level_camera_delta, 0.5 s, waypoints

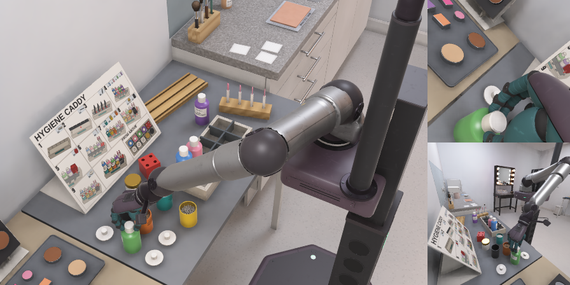R -247 1254 915, 0 100 0, -97 0 24, 23, tips 15 25 124, 24 63 125, 6 63 126, -10 40 66, -22 39 59. Base. Camera 1357, 0 71 71, 100 0 0

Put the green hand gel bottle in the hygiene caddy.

R501452503500500500484t501511498i499494499m500497498r500500494l501500496 B500500500
